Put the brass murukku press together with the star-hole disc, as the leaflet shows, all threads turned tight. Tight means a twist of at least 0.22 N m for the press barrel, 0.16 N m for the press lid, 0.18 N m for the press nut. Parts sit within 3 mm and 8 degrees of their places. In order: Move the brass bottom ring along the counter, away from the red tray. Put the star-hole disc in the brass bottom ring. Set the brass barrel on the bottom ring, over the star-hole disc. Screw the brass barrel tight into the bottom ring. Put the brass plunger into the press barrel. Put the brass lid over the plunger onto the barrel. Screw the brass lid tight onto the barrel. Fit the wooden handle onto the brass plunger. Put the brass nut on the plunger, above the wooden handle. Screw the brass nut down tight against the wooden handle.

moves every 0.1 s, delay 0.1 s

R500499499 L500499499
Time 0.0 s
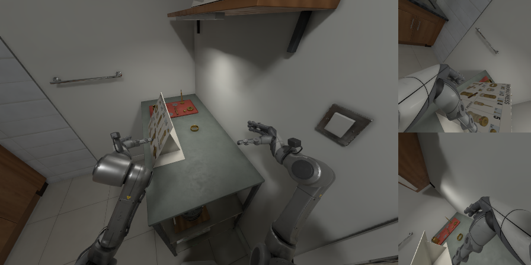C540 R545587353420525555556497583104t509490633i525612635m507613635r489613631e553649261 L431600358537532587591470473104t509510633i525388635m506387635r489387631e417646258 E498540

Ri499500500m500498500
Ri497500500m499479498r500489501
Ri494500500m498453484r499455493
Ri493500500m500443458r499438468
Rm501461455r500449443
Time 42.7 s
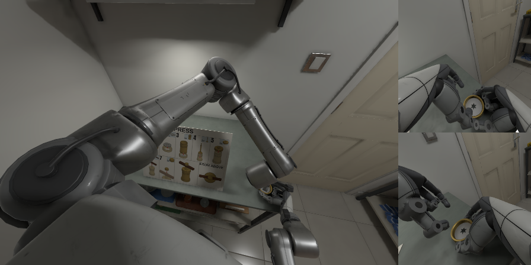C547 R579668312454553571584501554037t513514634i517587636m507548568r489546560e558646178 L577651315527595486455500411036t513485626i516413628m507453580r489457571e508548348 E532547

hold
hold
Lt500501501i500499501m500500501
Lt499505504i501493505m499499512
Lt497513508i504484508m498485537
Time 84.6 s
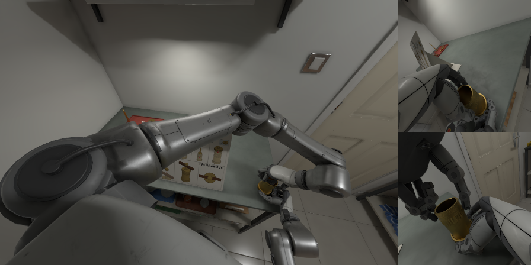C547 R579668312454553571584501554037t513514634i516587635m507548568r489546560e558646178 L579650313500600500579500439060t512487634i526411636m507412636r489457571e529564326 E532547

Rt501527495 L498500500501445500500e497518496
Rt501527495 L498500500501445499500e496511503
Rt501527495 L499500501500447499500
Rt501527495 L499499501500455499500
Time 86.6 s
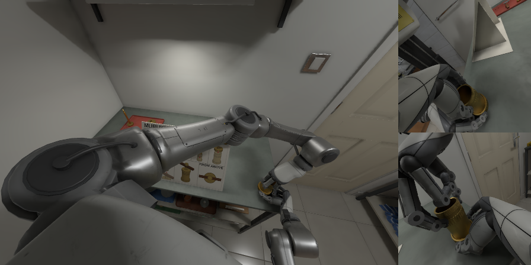C547 R579668312454553571584501554037t513514634i516587635m507548568r489546560e558646177 L579650313500600500595500531046t514479634i526417636m506418635r489456568e526574326 E532547

Rt501527495 L498499500501553500500t503461487r500500497
Rt501527495 L498499500500553500500t503460487i497523495r500500497
Rt500526495 L498499500500553501500t503460486i497522495r500499497e501482504
Rt500526495 L498499500501553501500t503460486r500499497e497484508
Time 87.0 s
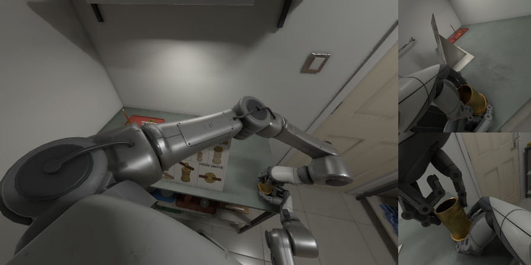C547 R579668312454553571584501554037t513514634i516587635m507548568r489546560e558646178 L579650313500600500589500455045t514480634i526418635m506418635r489456564e530565324 E532547

Rt500527495 L499499500501553500500t503459486m500520494
Rt500527495 L499499500500553500500t503459486r500499498e491479515
Rt500527495 L499499501500553501500t503460487
Rt500526496 L499499501500551500500t503460486r499499499
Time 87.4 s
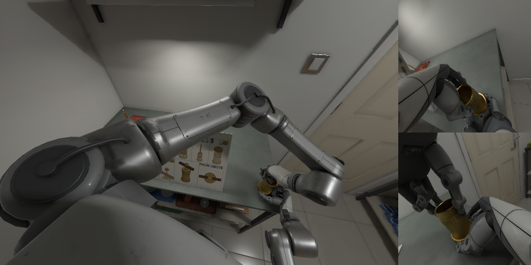C547 R579669312454553571584501554037t513514634i516587635m507548568r489546560e558646178 L579651313500600500531500405045t514480634i526418635m506418635r489455561e528558329 E532547

Rt500526495 L499499500500543500500t503459486r499499499
Rt500526495 L499499500500532500500t503459486
Rt500526495 L499499500500517500500t503459486
Rt500526495 L499499500500506500500t503459486
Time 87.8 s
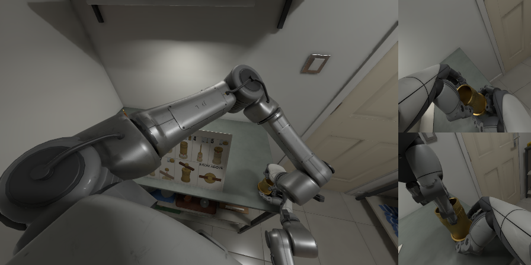C547 R580669312454553571584501554037t513514634i516587635m507548568r489546560e559646177 L579651313500600500474500403045t514480634i526418635m506419635r488454560e524549334 E532547

Rt500526495 Lt503459486
Rt500526495 Lt503459486
Rt500527496 L499499500500501499500t503459486
Rt500526496 L499499500500508500500t503459486
Rt500526495 L499499500500515500500t503459486
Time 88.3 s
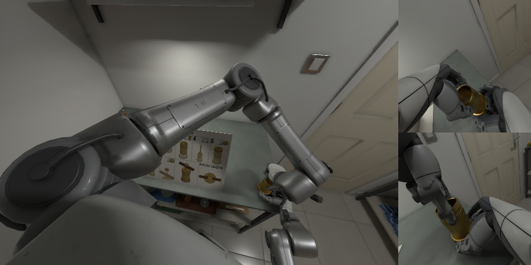C547 R579669312454553571584501554037t513514634i516587635m507548568r489546560e558646178 L579651313500600500470500405045t514480634i526418635m506419635r488454560e523547336 E532547

Rt500527495 L499499500500518500500t502459486
Rt500527495 L499499500500519499500t502459486
Rt500527495 L499499500500520500500t502459486
Rt500527496 L499499501500519500500t502459486
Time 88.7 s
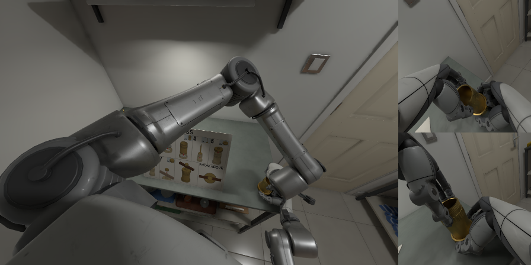C547 R580669312454553571584501554037t513514634i516587635m507548568r489546560e558646178 L579651313500600500450500414045t514480634i526418635m506419635r488454560e520544338 E532547

Rt500527496 L499500501500516500500t502459486
Rt500527495 L499499500500512499500t502459486
Rt500527495 L499499500500507499500t502459486
Rt500527495 Lt502459486
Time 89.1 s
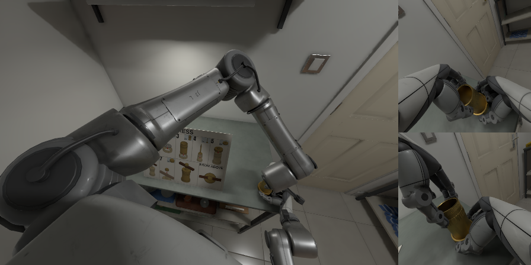C547 R580669312454553572585501553037t513514634i515587635m507548568r489546560e557646178 L579651313500600500432500427045t514480634i526418635m505419635r488454560e518541340 E532547

Rt499527495 L499499500500502500500t502459486m501519494
Rt499527495 Lt502459486
Rt499527495 Lt501459486
Rt499527495 L499499499500503500500t501459486
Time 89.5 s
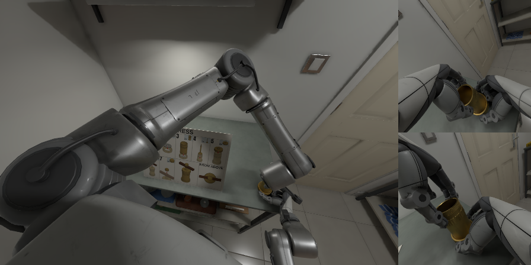C547 R580669312454553571584501554037t513514634i516587635m507548568r489546560e558646177 L579652313500600500430500429045t514480634i526418635m506419635r488454560e517541340 E532547

Rt499527495 L500499499500511500500t501459486
Rt499527495 L499499500500519500500t501459486
Rt499527495 L499499500500520500500t501459486
Rt499527495 L499499500500516500500t501459486
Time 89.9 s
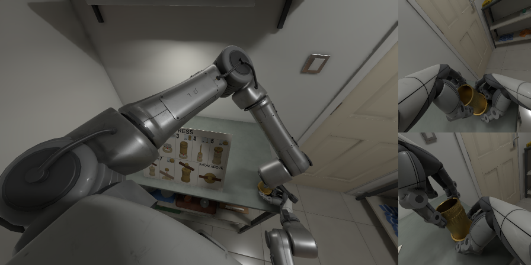C547 R580669312454553571584501554037t513514634i516587635m507548568r489546560e558646177 L579651313499600501420500440045t514480634i526418635m506419635r488454560e516539342 E532547

Rt499527495 L499499500500509500500t501459486
Rt499527495 Lt501459486
Rt499527495 Lt501459486
Rt498527495 Lt501459486
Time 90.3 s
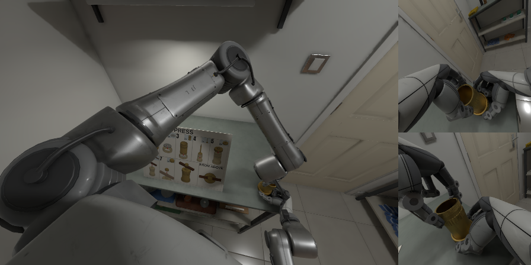C547 R580669312454553572585501553038t513514634i515587635m507548568r489546560e557646178 L579652313499600501413500451045t514480634i526418635m506420635r488454560e514538343 E532547

Rt498527495 Lt500470492i498516497m501513496
Rt498527495 Lt500491498i499505499m500504499
Rt498527495 Lt500501500i500499500m500499500
Rt498527495
Rt498527495 L499499499m500499500
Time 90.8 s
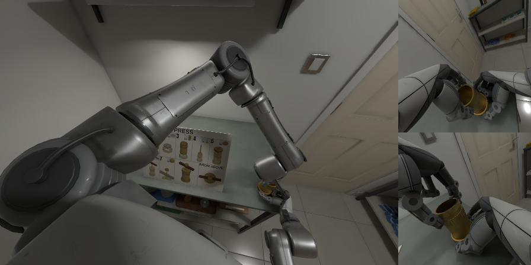C547 R580669312454553572585501553037t513514634i516587635m507548568r489546560e557646178 L579651314499600501413500451049t513483634i526416635m506418635r488454560e514538343 E532547

Rt498527495 Lt500499500i500499500m500499500
Rt498527495 Lt500502500i500497500m500497500
Rt498527495 Lt499506500i500493500m501493500r500501504
Rt498527495 Lt499509500i500491500m501491500r501503507
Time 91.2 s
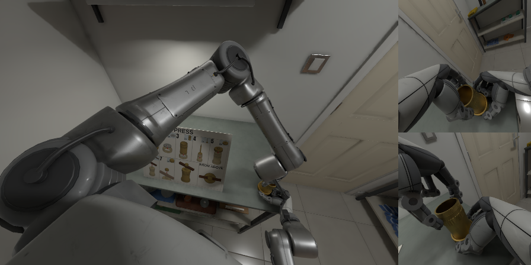C547 R580669312454553571584501554037t513514634i516587635m507548568r489546560e558646177 L579651313499600501412500452053t513484634i526414635m506416635r488454560e514538343 E532547

Rt497527495 Lt499505500i500495500m501495500r501503507
Rt497527495 Lt500501500i500499500r500501506
Rt497527495 Li500502500r500500504
Rt497527495 Lt500499500
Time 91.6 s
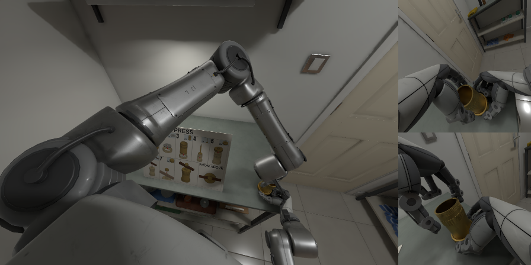C547 R579669312454553571584501554037t513514634i516587635m507548568r489546560e558646177 L579651313499600501412500452065t512490634i526408636m507409635r489457570e514538343 E532547

Rt497527495 Lt500499500r500500502
Rt497527495 Lr500500501
Rt497527495
Rt497527495 L499495500
Rt497527495 L499485500
Rt497527495 L499475499
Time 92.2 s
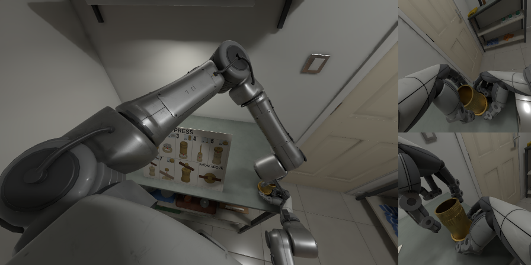C547 R579669312454553571584501554037t513514634i516587635m507548568r489546560e558646177 L579650313499600501412500452064t512489634i526409636m507409635r489457571e514535343 E532547

Rt497527495 L499473499
Rt497527495 L499478499
Rt497527495 L498488499
Rt497527495
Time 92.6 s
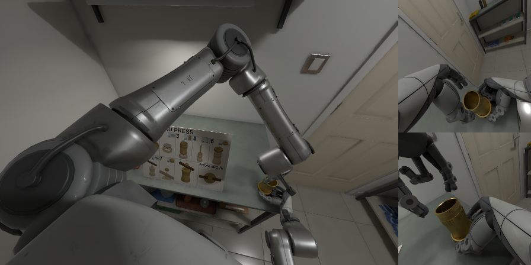C547 R580669312454553571584501554037t513514634i516587635m507548568r489546560e558646177 L579640313500600501412500452064t512489634i526409636m507409635r489457571e512528342 E532547

Rt497527495
Rt497527495
Rt497527495
Rt497527495 L499499500t500502501i499496501m499507498
Rt497527495 Lt499509501i496489501m498524487
Rt497527495 Lt498516500i494483500m499536468
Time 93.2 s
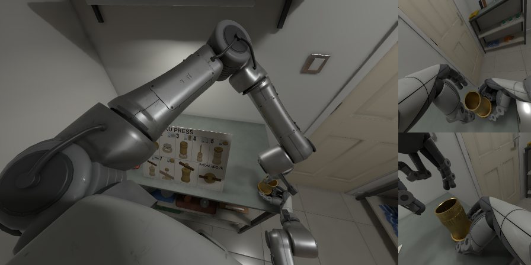C547 R579669312454553571584501554037t513514634i516587635m507548568r489546560e558646177 L579640313499600501412500452064t512490634i525408636m507411635r489457571e512528342 E532547

Rt497527495 Lt497517498i493485498m501532455
Rt497527495 Li494491498m502517466
Rt497527495 Li497497499
Rt497527495 Lm500502492
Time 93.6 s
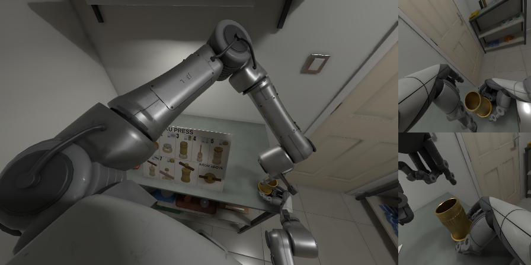C547 R579669312454553571584501554037t513514634i516587635m507548568r489546560e558646177 L579640313499600501412500452072t509508633i517389635m507452589r489457571e512528342 E532547

Rt497527495 Lm500500494
Rt497527495 Lm500500496
Rt497527495
Rt497527495
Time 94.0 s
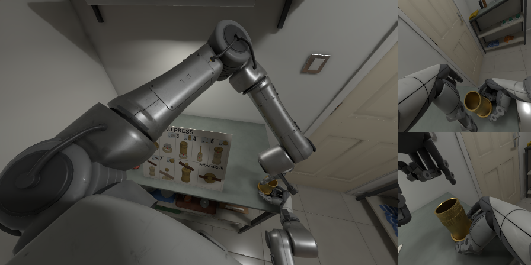C547 R579669312454553571584501554037t513514634i516587635m507548568r489546560e558646177 L579640313499600501412500452073t509510633i516388634m507453580r489457571e512528342 E532547

Rt497527495
Rt497527495
Rt496527495
Rt496527495
Rt496527495
Rt496527495
Rt496527495
Rt496527495
Rt496527495
Rt496527495
Rt496527495
Rt496527495
Rt496527495
Rt496527495
Rt496527495
Rt496527495
Rt496527495
Rt496527495
Rt496527495
Rt496527495 L498493501499500499500t501494501i500507501
Rt496527495i504472495 L497480504t502491501i500511501
Rt496527495 L493467511499498498500t502489500i500512500
Rt496527495 L488457518497495497500t502490500i500510500
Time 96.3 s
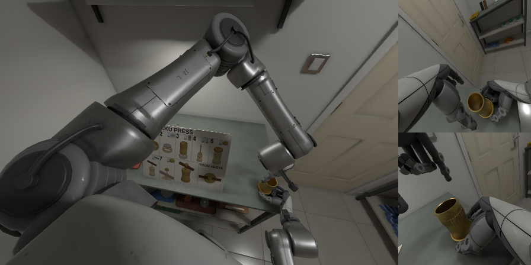C547 R579669312453553571584501554037t513514634i518587635m507548568r489546560e558646177 L578635314500600500413500452061t510502634i516398635m507453580r489457571e510525343 E532547

Rt496527495 L482453526495489495500t502490500i500509500
Rt496526495 L477452532493482494500t502490500i500510500
Rt496526495 L471455535491475493500t502490500i500510500e447475514
Rt496526495i501472494 L467459536490471491500t502490500i500511500e445480512
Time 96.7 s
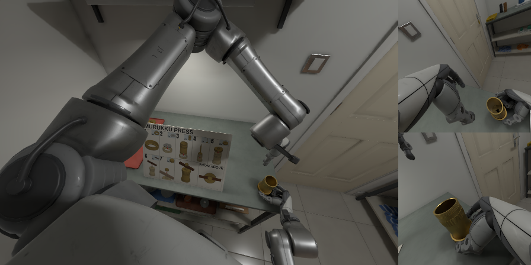C547 R580669312453553571584501554037t513514634i519587635m507548568r489546560e559646177 L571616326509599493424502435041t512489634i517411635m507453580r489457571e494512349 E532547

Rt497526495 L465464534490470490500t502490500i500511500
Rt497526495 L463469532491469491500t502492500i500511500
Rt497526495 L461474531491468491500t501493500i500505500
Rt497526495 L459476530491468491500t500501500i500501500
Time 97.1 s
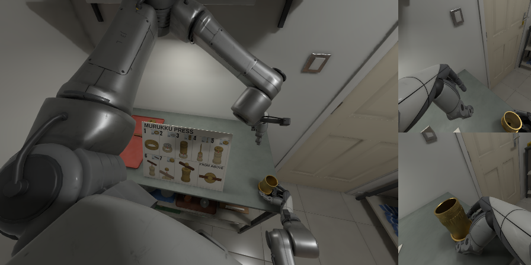C547 R580668312453553571584501554037t513515634i518587635m507548568r489546560e559646177 L557600340528595487460500409023t514478634i517424635m507453580r489457571e470505354 E532547

Rt497526495 L457480529492468490500t500493499i501511498m500500499r500500499e453496501
Rt497526495 L455482527493467490500t500501500i500501500m500500501r500500501
Rt497526495 L453484527494467491500t500497500i499499500m500500501r500500501
Rt498526495 L451487527494467491500t500494499i500504499m500499500r500499500
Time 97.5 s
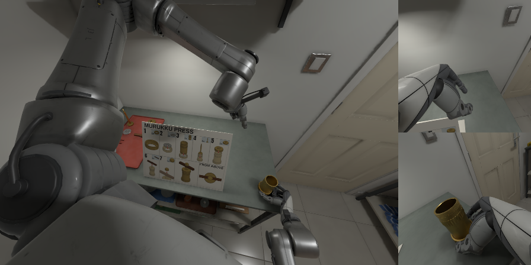C547 R580668312453553571584501554037t513515634i518587635m507548568r489546560e559646177 L540591352547588494505491401018t514475634i517428635m507453580r489457571e449503354 E532547

Rt498526495 L448489527495467491500t501482496i502518495m500500497r500500497e456503494
Rt498526495 L445491527496468492500t500500501i500498501m500501500r500500499e457502491
Rt498526495 L444493526497469493500m500500501r500500501e457504489
Rt498526495 L443497525498471494500e458507488
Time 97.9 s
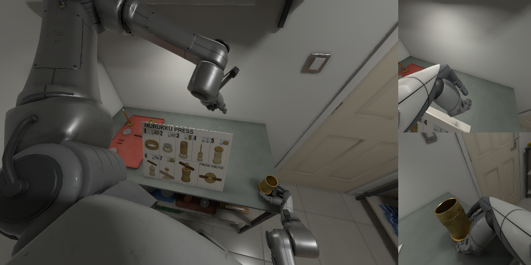C547 R580668312453553571584501554037t513515634i518587635m507548568r489546560e559646177 L518586365557581512547480414008t516467633i517433634m507453579r489457570e429504352 E532547

Rt498526495 L443499525500473495500r500500501e460509487
Rt498526495 L443500524501475497500i499499500e462510487
Rt498526495 L442503523501478498500e462510484
Rt498526495 L442505523501480499500
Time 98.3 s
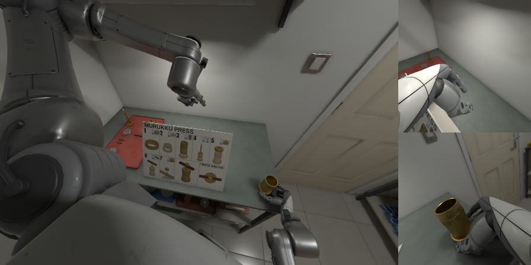C547 R580668312453553571584501554037t513515634i518587635m507548568r489546560e560646177 L491586377554577535575475439017t515473635i516427636m507453580r489456572e407509344 E532547

Rt498526495 L442506523502483501500
Rt498526495 L443507523503486502500
Rt498526495 L443509522503490503500
Rt499526495 L443510522502493504500
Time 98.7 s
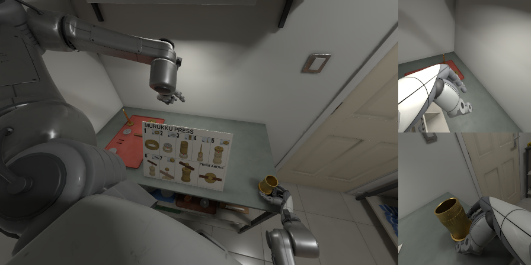C547 R580668312453553571584501554037t513515634i518587635m507548568r489546560e560646177 L467589388544576547586478455017t515473635i516427636m507453580r489456572e391515334 E532547

R500502499501500499500t499526495 L443511522502496505500
Rt499526495 L444512522502497506500
Rt499526495 L444514521501498506500
Rt499526495 L445515521500499506500
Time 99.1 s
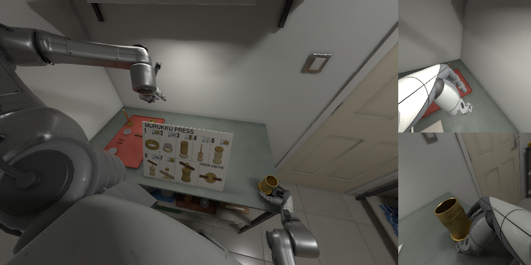C547 R580668312453553571584501555037t513515634i518588635m507548568r489546560e560646177 L445594397537578550589484458017t515473635i516427636m507453580r489456572e381519326 E532547

Rt499526495 L445516521499500506500
Rt499526495 L445516522499500506500
Rt499526496 L446518522499500506500
Rt499526496 L447519522498500506500
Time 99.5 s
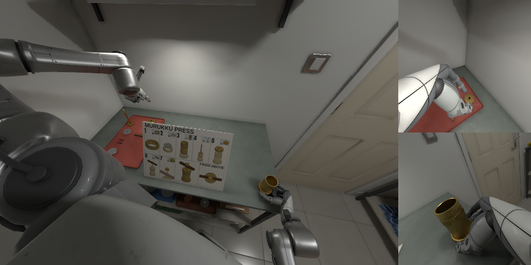C547 R580668312453553571584501555037t513515634i518587635m507548568r489546560e560646177 L421602407531582549591491459017t515473635i516427636m507453580r489456572e374522317 E532547

Rt499526495 L447520523497500506500
Rt499526495 L448521523497499505500
Rt500526495 L449523523497499505500
Rt500526495 L450525523497500505500
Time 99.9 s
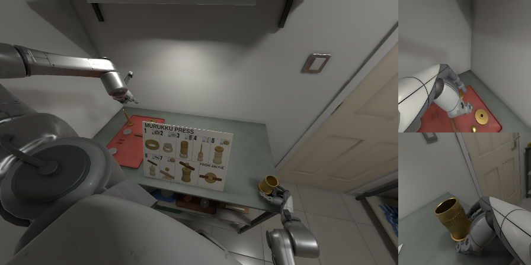C547 R580668312453553571584501554037t513515634i518587635m507548568r489546560e561646177 L399611416524586545591495459017t515473635i516427636m507453580r489456572e374523317 E532547

Rt500526496 L453526523497500504500
Rt500526496 L457525521497500503500
Rt500526496 L464524518498500503500
Rt500526495 L472522515498500502500
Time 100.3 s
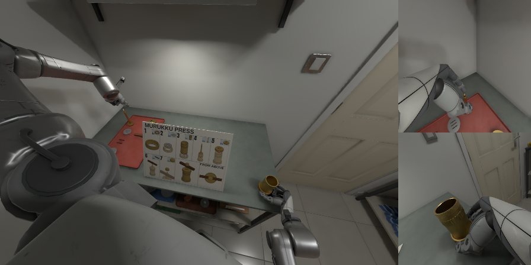C547 R580668312453553571584501555037t513514634i518587635m507548568r489546560e561646177 L378623425520590540591498459017t515473635i516427636m507453580r489456572e379525325 E532547

Rt500526495 L481520511499500502500
Rt500526495 L489517507
Rt500526496 L496513503500500501500
Rt500526496
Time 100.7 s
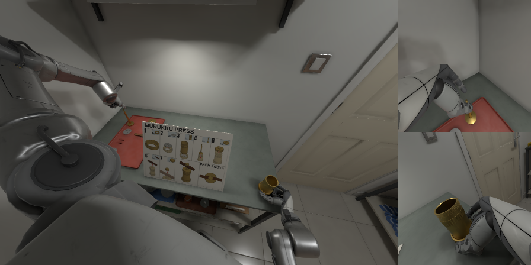C547 R581668312453553571584501555037t513515634i518587635m507548568r489546560e561646177 L370632430518591538591499459017t515473635i516427636m507453580r489456572e384531333 E532547

Rt500526496 L501500499
Rt501526495i501472494
Rt501526495
Rt501526496
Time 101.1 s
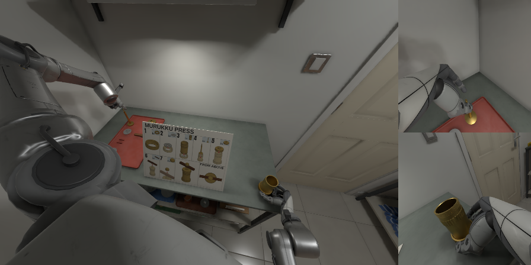C547 R580668312453553571584501554037t513514634i516587635m507548568r489546560e561646177 L370632430518591538591500459017t515473635i516427636m507453580r489456572e384531334 E532547

Rt501526496i503472495
Rt501526496 L502498499
Rt501526496 L503498498
Rt501526496
Rt501526496
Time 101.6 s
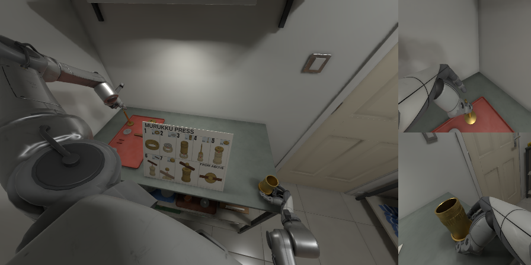C547 R580668312453553571584501555037t513514634i516588635m507548568r489546560e561646177 L371632430518591538591500459017t515473635i516427636m507453580r489456572e384531334 E532547

Rt501526495
Rt501526495
Rt501526496 L500501498
Rt501526496 L500505497500499500500
Rt501526496 L499509496
Rt501526495 L499511496
